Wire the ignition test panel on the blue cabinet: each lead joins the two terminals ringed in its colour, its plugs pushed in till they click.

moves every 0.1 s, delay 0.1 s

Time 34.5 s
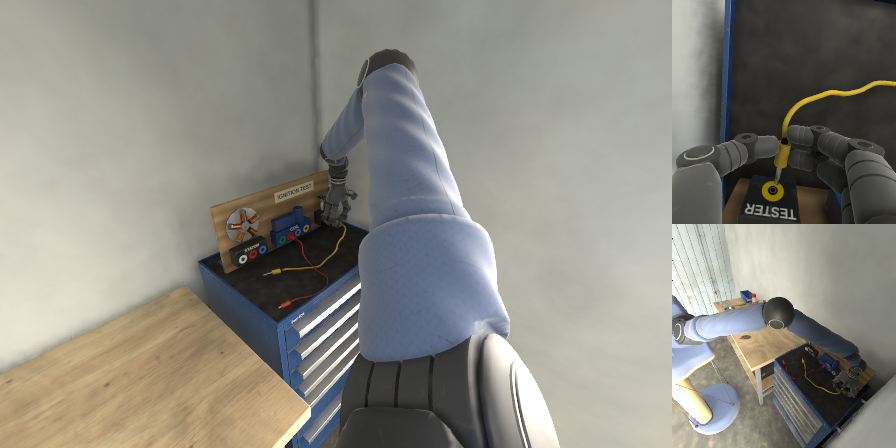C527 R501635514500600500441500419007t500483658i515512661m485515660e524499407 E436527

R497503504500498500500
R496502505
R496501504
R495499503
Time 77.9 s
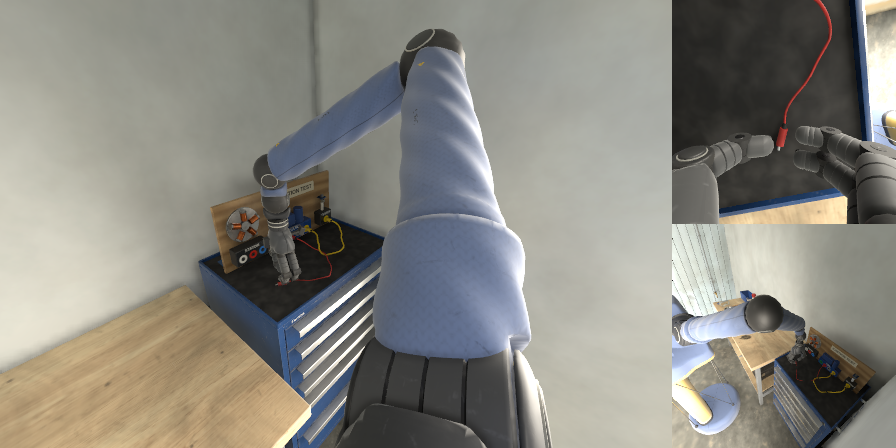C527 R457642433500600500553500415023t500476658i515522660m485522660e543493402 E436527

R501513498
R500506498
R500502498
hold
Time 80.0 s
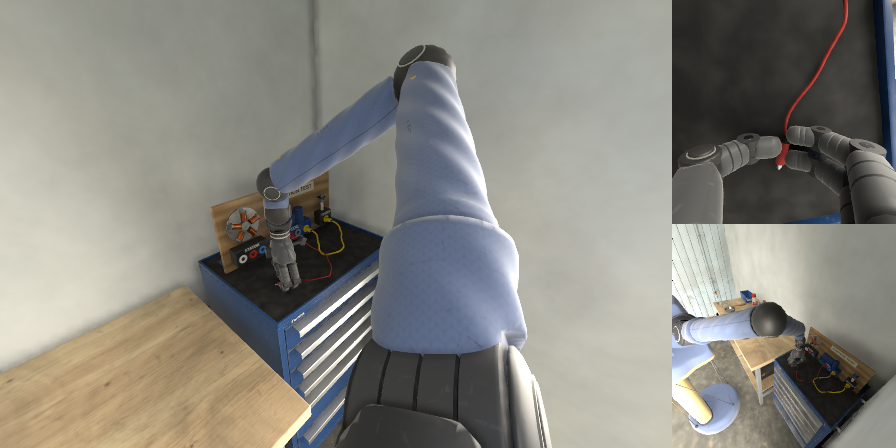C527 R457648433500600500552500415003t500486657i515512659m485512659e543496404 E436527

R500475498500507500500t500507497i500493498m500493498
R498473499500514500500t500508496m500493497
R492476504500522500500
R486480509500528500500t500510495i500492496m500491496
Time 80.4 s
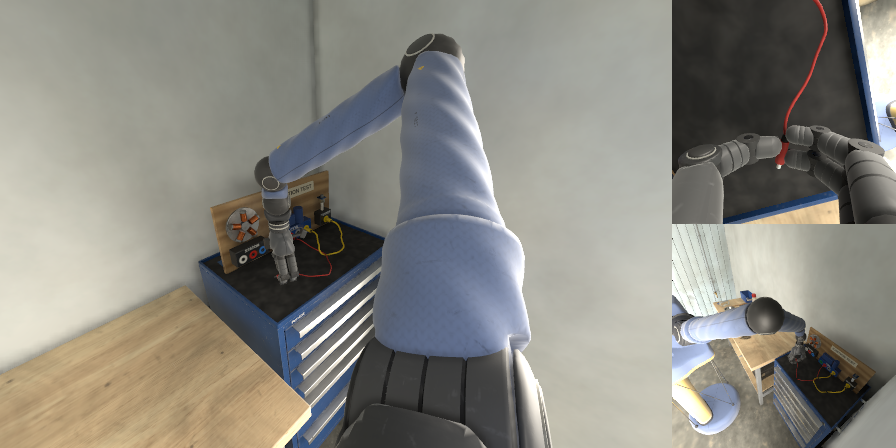C527 R457640433500600500543500409003t500486658i515511660m485511660e545493402 E436527

R481487511500532500500t500511494i500490495m500490495
R479494511500533500500t500513493i500489494m500489494
R479498511500533500500
R479499512500532501500
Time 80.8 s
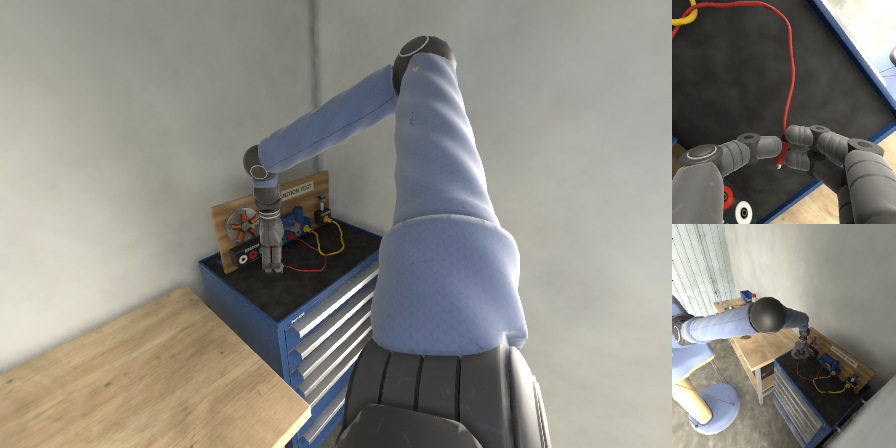C527 R448634439500600500491500400002t500486658i515511660m485511660e538495404 E436527

R480499513500529501500
R482499513501525500500
R485499511501517500500
R488498508500510501500
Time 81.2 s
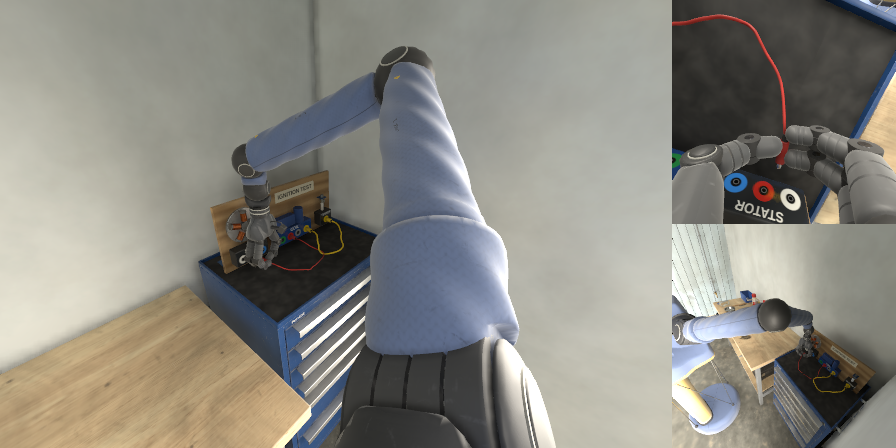C527 R440635445501600500455500411002t500486658i515511660m485511660e531498406 E436527

R493498505500505501500t500511494i500490495m500490495
Rt500509495i500492496m500492496
R500498499
hold
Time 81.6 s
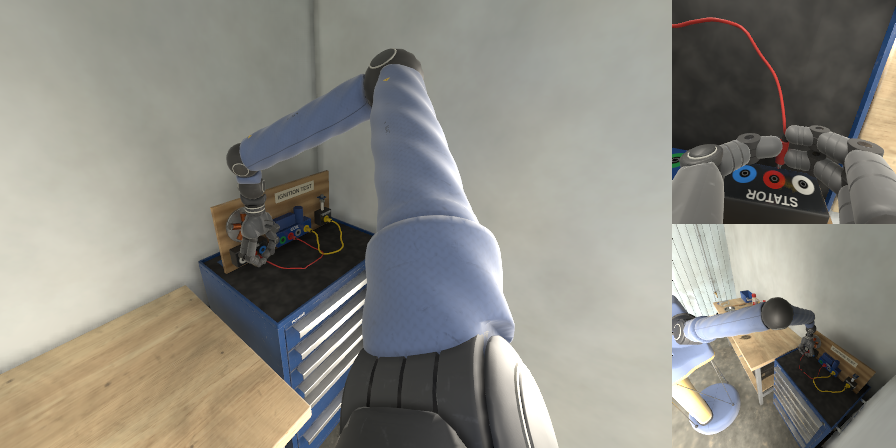C527 R437635448500600500446500416003t500486658i515511660m485511660e528499407 E436527

hold
R498500501t500513492i500489494m500489494
R495501504499500499500t500514492i500488494m500488494
R494502505499500498500m500488493
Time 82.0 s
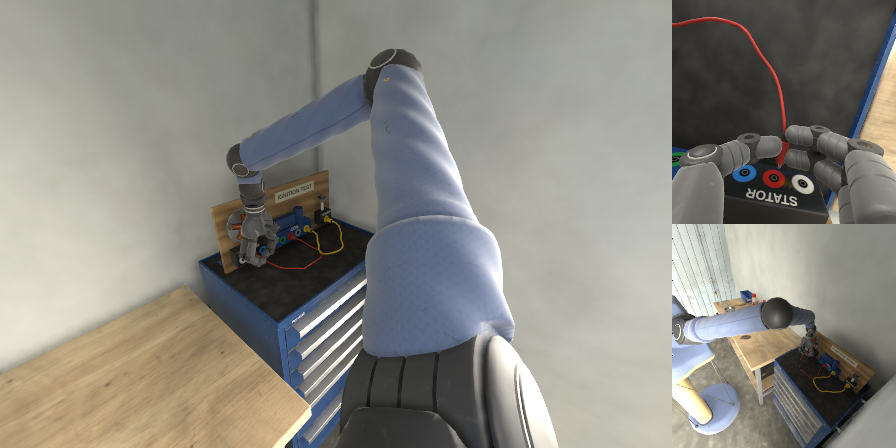C527 R436635448500600500447500415002t500486658i515511660m485511660e525499407 E436527

R494502505499500498500
R495500503t500512493i500490495m500489494
R497498502t500509495i500492496m500491496
R497497502t500507496i500494497m500493497
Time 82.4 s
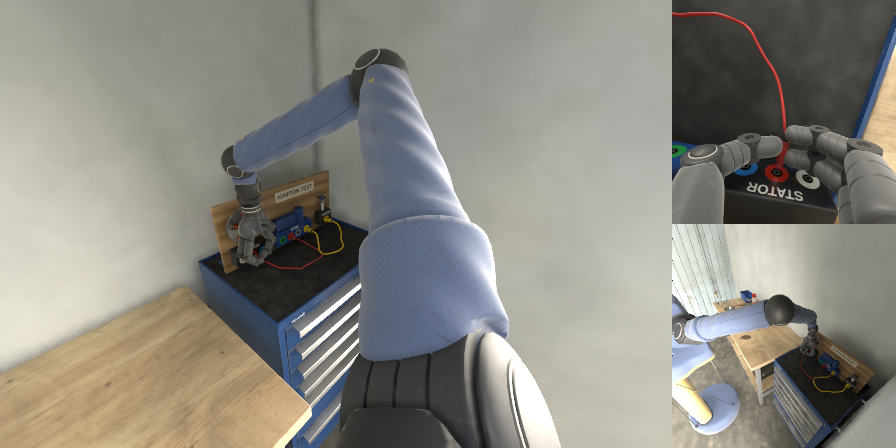C527 R434636451503600498447500415002t500486658i515511660m485511660e520498407 E436527

R497498502t500505498i500496498m500495498
R497497502t500503498i500497498m500496498
R497496502
R496496502t500504498
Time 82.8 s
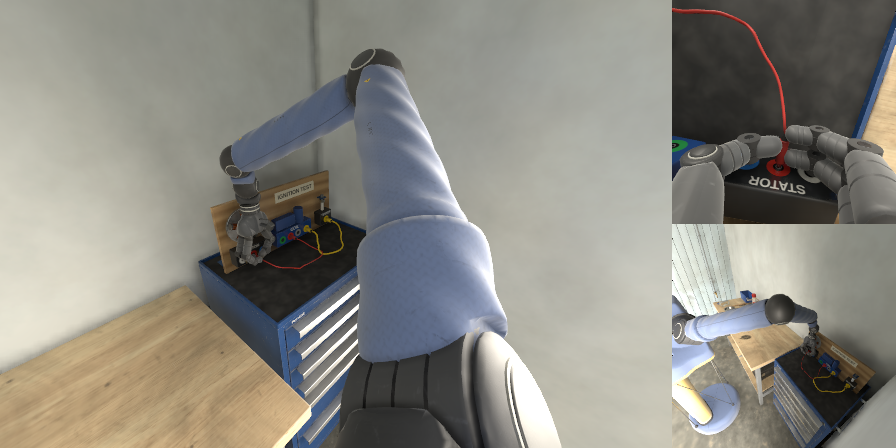C527 R432636452502600498447500415003t500486659i515511660m485512661e518498407 E436527

R494497504i500496498
R492497505t500505497m500495497
R492498504t500506497i500495498
Ri500494497m500494497
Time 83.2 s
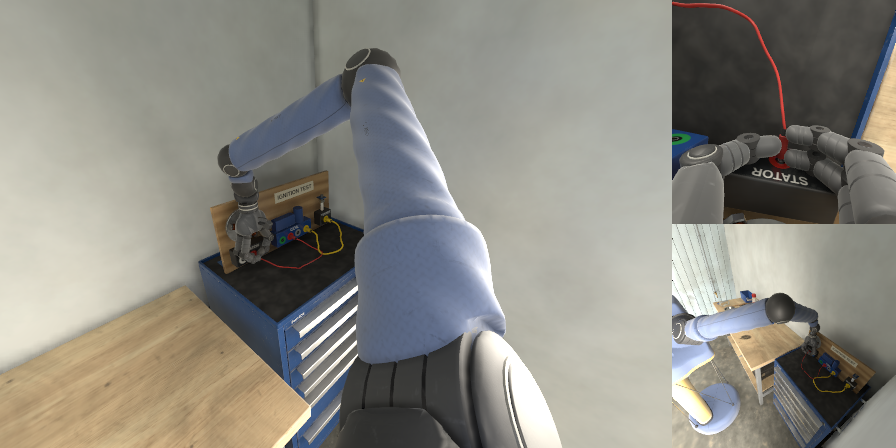C527 R431636454502600499446500416004t500485659i515511661m485511661e516498407 E436527

R494497503t500507496
hold
R495497503
Rt500506496i500495497m500495497
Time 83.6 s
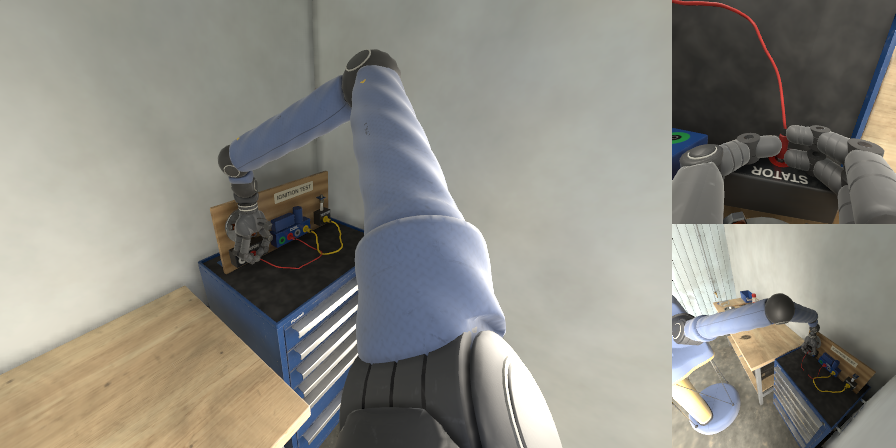C527 R430636454501600499446500416004t500485659i515512661m485511661e516499408 E436527

R498498501t500502499i500498499m500498499
R500498499t500499500i500501500m500501500
R503498496t500498500i500502500m500502500
R505498493t500496500i500504500m500504500
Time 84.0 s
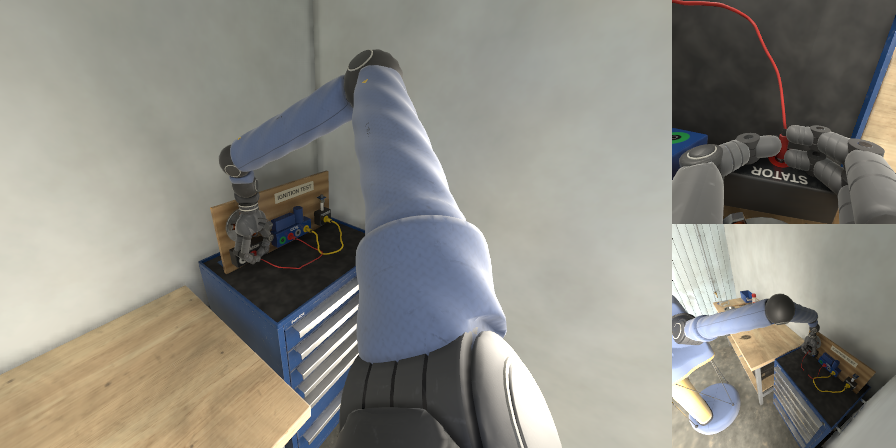C527 R431636454501600499447500416005t500484659i515512661m485512660e518499407 E436527

R505498493t500495500i500505500m500505500
Rt500490500i500509500m500510500
Rm500508500
Rt500497500
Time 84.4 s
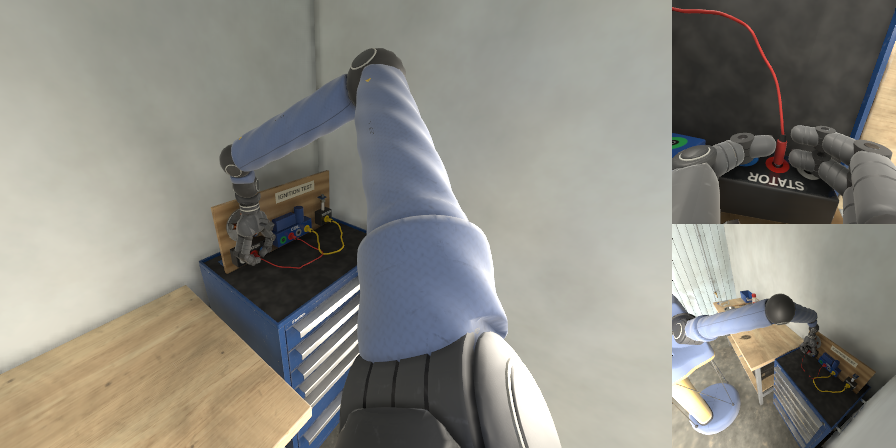C527 R432636452502600498447500415023t500475659i515520661m485520660e519498407 E436527

Rt500501499i500502499
hold
hold
R501498499
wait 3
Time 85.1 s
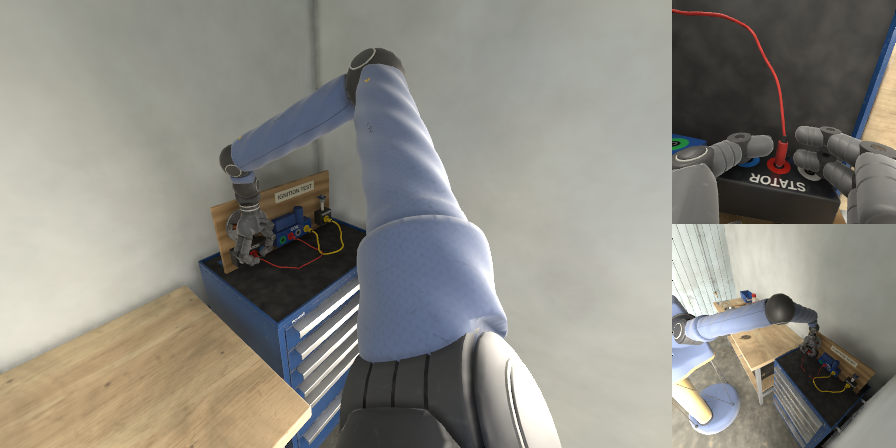C527 R433636452502600498447500415024t500476658i515522660m485522660e519498407 E436527

Rt500505500i500495500m500494499
hold
Rt500505500m500495500
Rt500503500i500495500m500495500
Rt500503500i500495500m500495500
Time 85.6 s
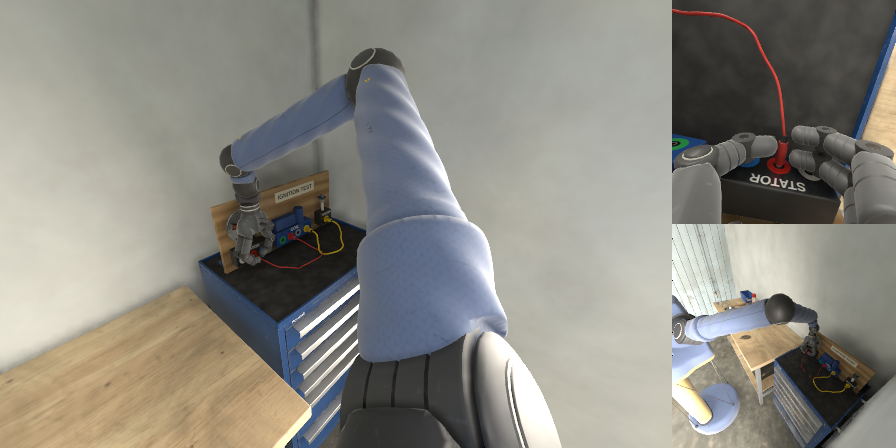C527 R433636452502600498447500415013t500481658i515517660m485517660e519498407 E436527

Rt500503500i500495500m500495500
Rt500503500i500495500m500495500
Rt500504500i500495500m500495500
Rt500501500i500495500m500498500
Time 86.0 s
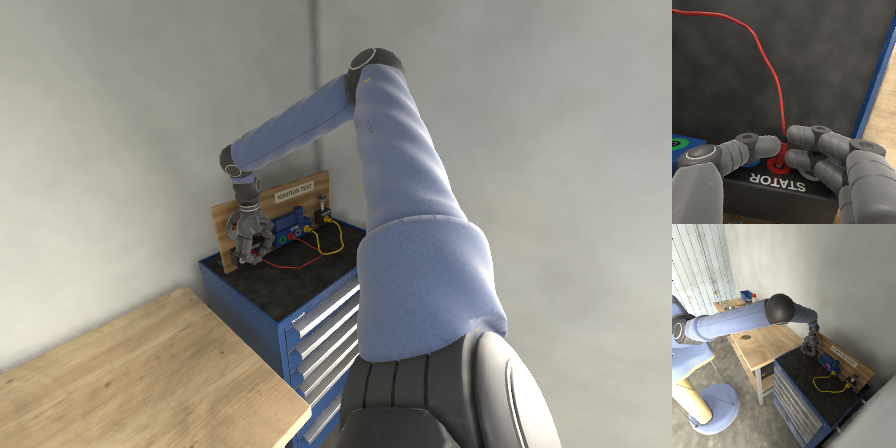C527 R433636452502600498447500415004t500485659i515511660m485511660e519498407 E436527

Rt500502498i500498499m500497498
Rt500510493i500494495m500491494
Rt500517489i500489492m500485491
Rt500520487i500486492m500482490
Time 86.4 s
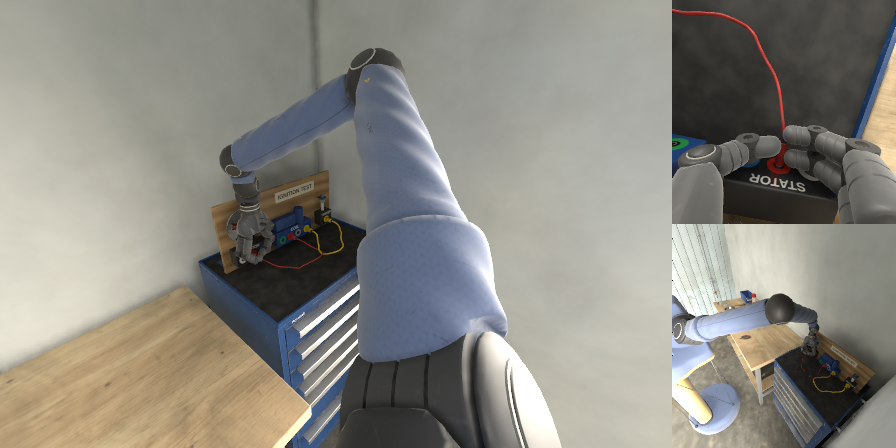C527 R433636452502600498447500415002t500485658i515508658m485511660e519498407 E436527

hold
Rt500520486i500487492
Rt500521486i500487492m500481489
hold
hold
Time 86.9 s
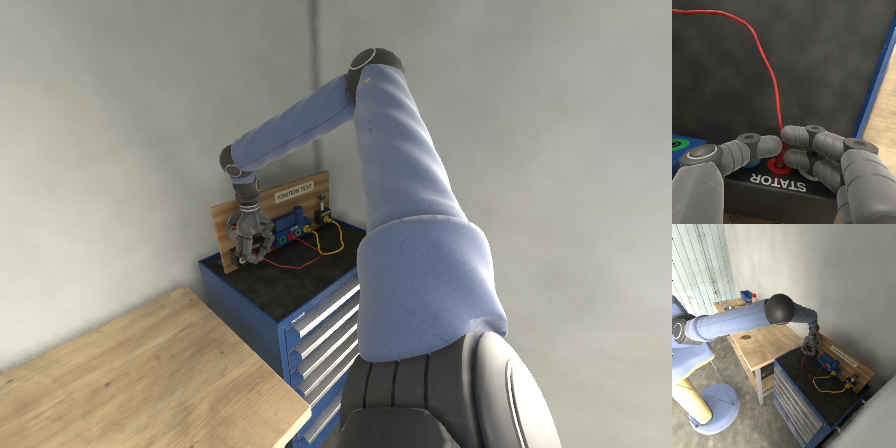C527 R433636452502600498446500416000t500486659i515506658m485511661e519498407 E436527

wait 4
R499498499
R496498502
R494498504
R491498505
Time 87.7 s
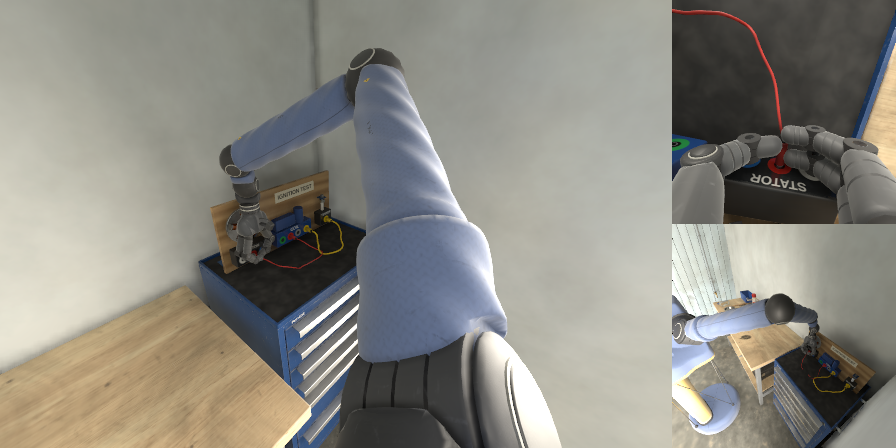C527 R432636453503600498446500416000t500486659i515506659m485511661e517498407 E436527

R491498505t500521485i500486492m500480489
hold
hold
R497498501
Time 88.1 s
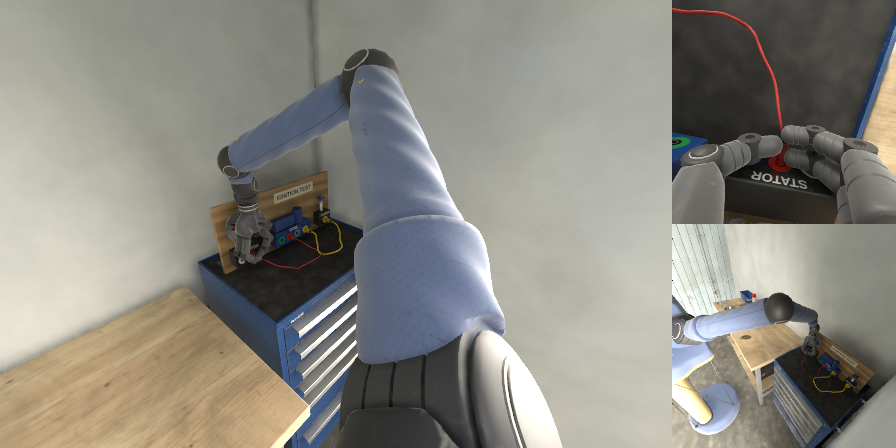C527 R431636454503600498446500416000t500487660i515506659m485511661e514499408 E436527

R501498498
R502499497
hold
hold
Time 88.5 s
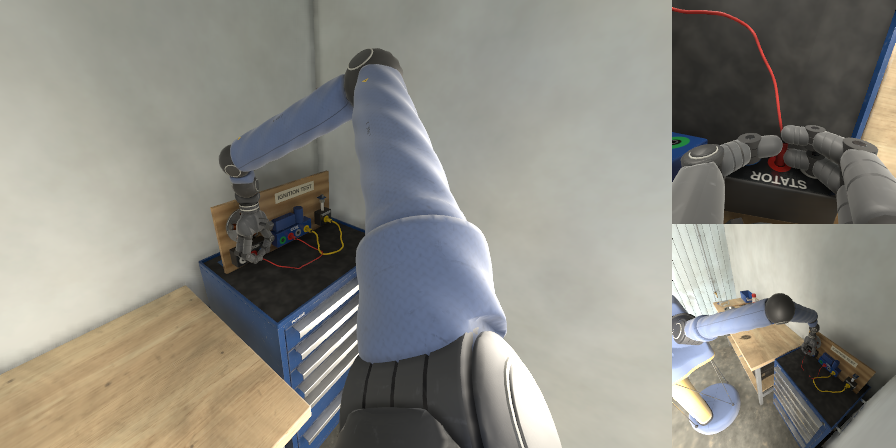C527 R432636453502600498446500416000t500486660i515506659m485511661e518498407 E436527

Ri500486491
Rt500513491i500494495m500489492
Rt500497497i500511499m500507497
Rt500484500i500518501m500518499
Rt500480501i500523501m500520500
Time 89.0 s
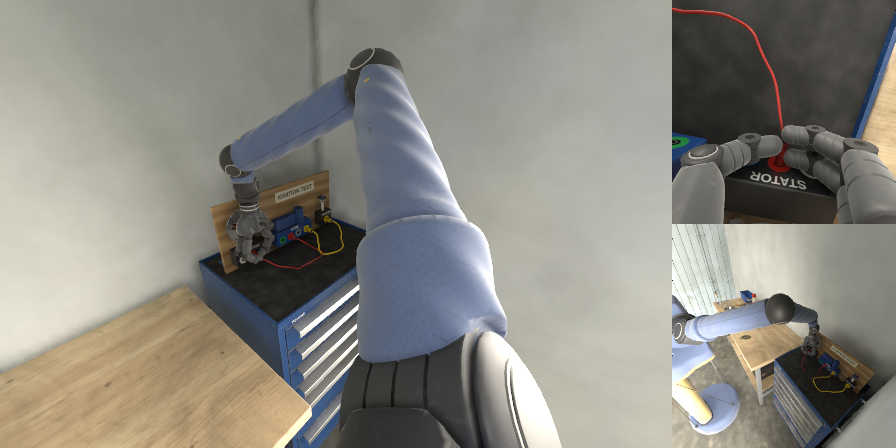C527 R432636452502600498446500416001t500486659i515508659m485511660e518498407 E436527

Rt500483502
Rt500493501m500507500
Rt500499500i500503500m500502500
Rt500501499
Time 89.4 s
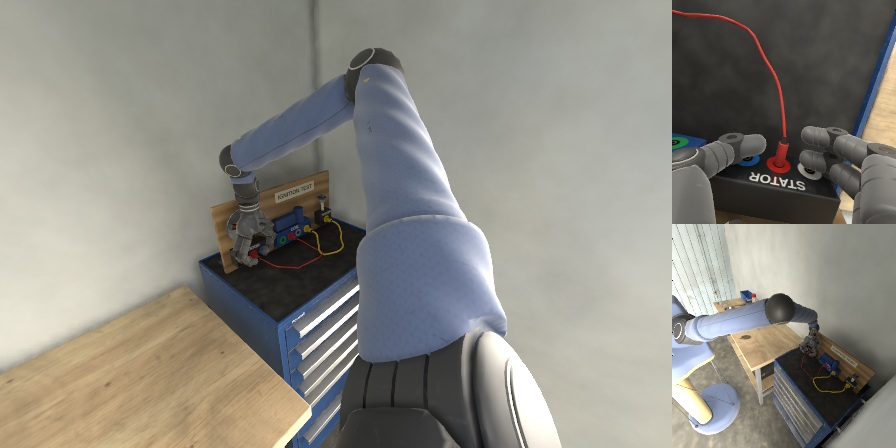C527 R432636452502600498447500415041t500467660i515530660m485531660e518498407 E436527

hold
hold
hold
R501496498
R503486496
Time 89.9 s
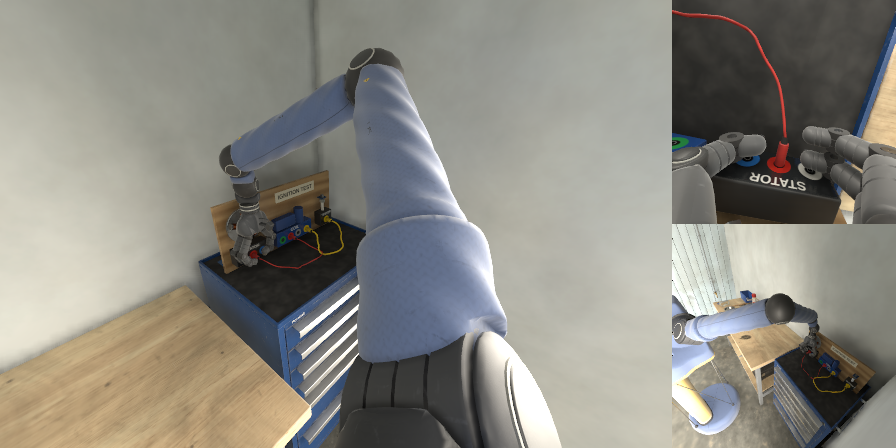C527 R432636452502600498447500415040t500468659i515530660m485531660e518498407 E436527

R506476494
R512470488503500502500e528498498
R517470481506500503500e543502498
R520474480508500504500
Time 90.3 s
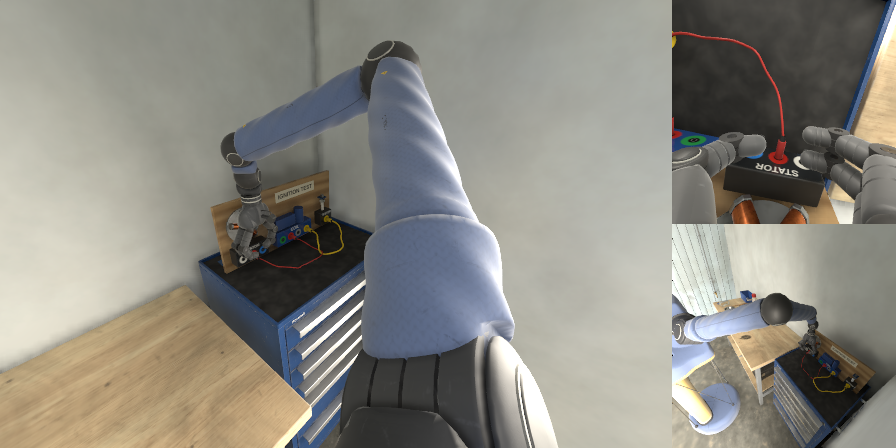C527 R436626449500600502447501415040t500468659i515530660m485531660e526495405 E436527

R517479482510500505500
R514482483511500505500
R514484483511500505500
R514485483511500505500
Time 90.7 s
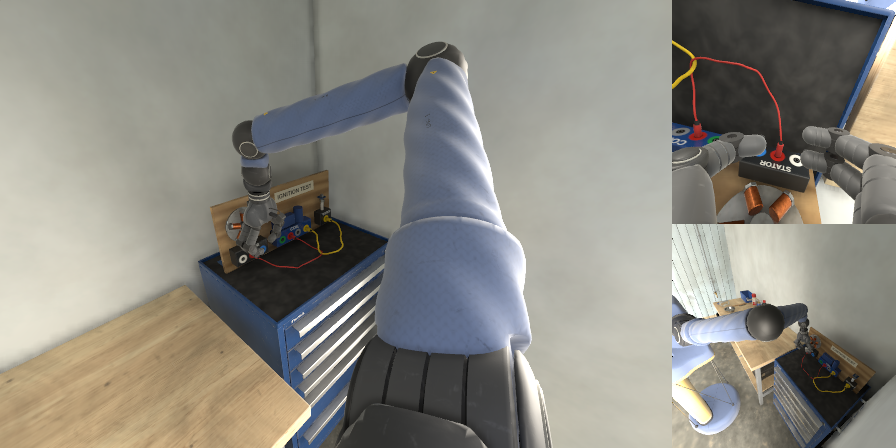C527 R443617441491598519446511416040t500468659i515530660m485531660e551497403 E436527

R514486484511500506500
R514486484511500506500e533505492
R514486483512500506500e527491486
R514484482512500506500e523481481
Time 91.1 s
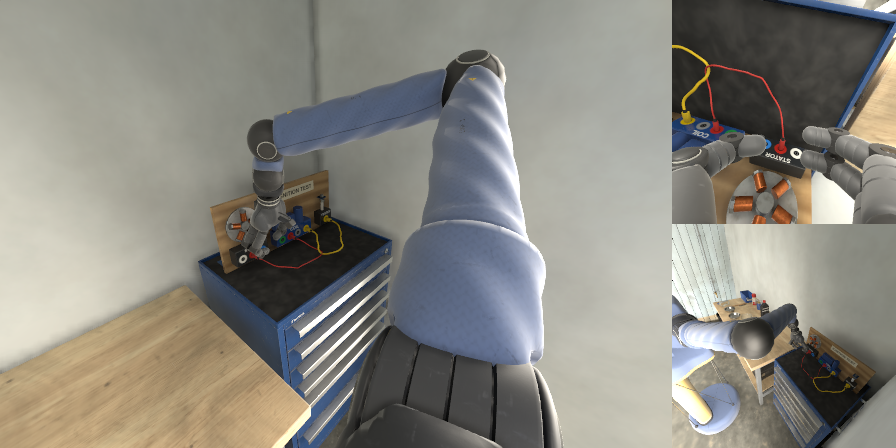C527 R448611435482592536445521419040t500468659i515530660m485531660e566498398 E436527

R514484482512500506500e522478478
R517482480513500507500e521471473
R521480477513500507500e526476472
R522479476510500506500e531493478
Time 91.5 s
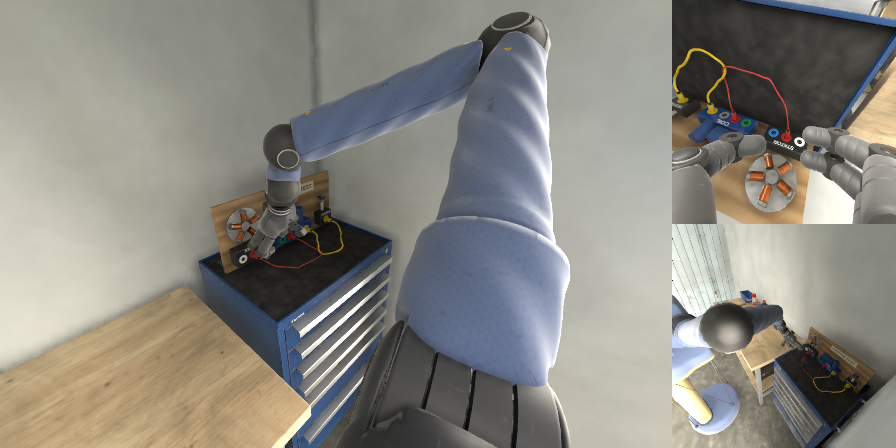C527 R456604428473581553442530424040t500468659i515530660m485531660e576485387 E436527

R518483480506500503500e529505487
R512489487503500501500e519506493
R505494494e510503497
R501496496e505501498
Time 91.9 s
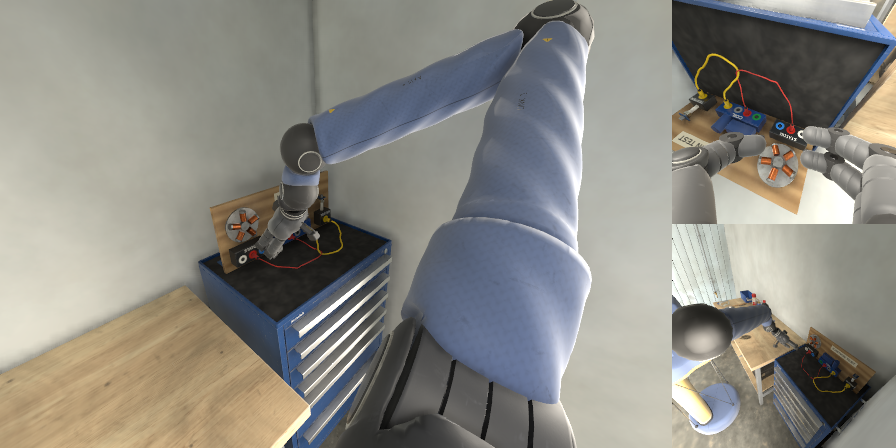C527 R461599422470576557441533426040t500468659i515530660m485531660e582485383 E436527

Re503502500
hold
hold
hold
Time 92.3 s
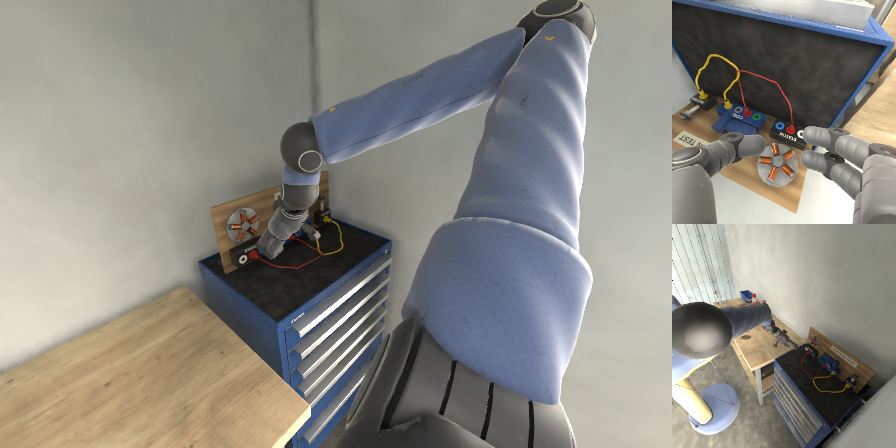C527 R461599422471577557441533426040t500468659i515530660m485531660e583485382 E436527

hold
hold
hold
hold
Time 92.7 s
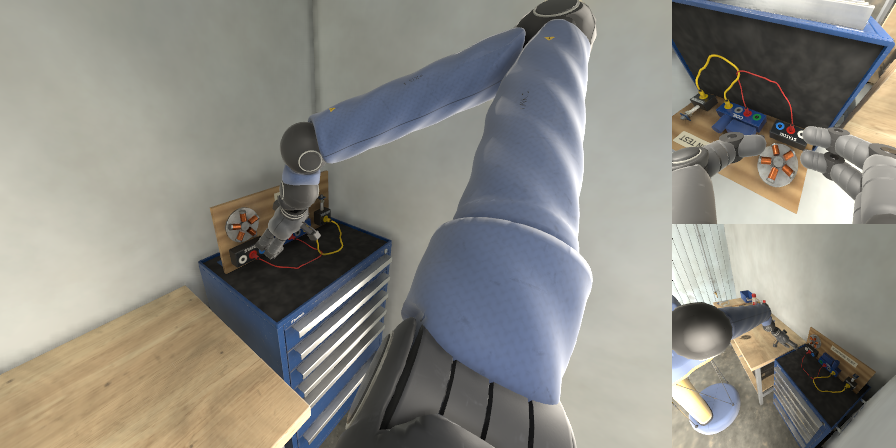C527 R461599422471577557441533426040t500468659i515530660m485531660e583485382 E436527

hold
hold
hold
hold
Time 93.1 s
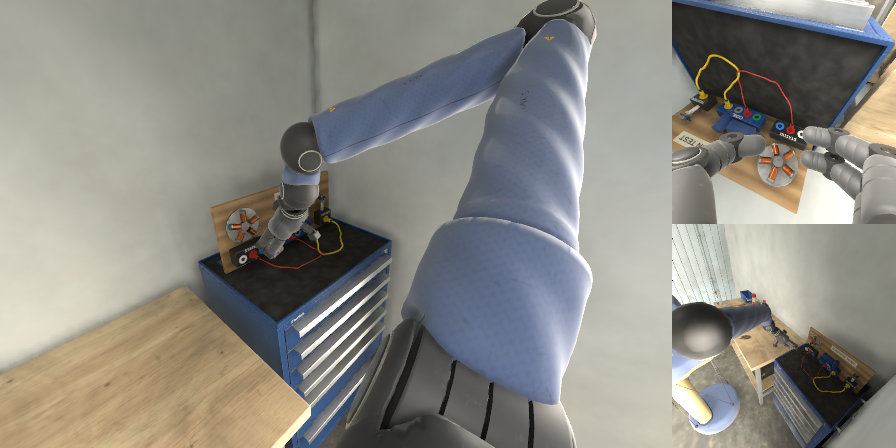C527 R461599422471577557441533426040t500468659i515530660m485531660e583485382 E436527

done
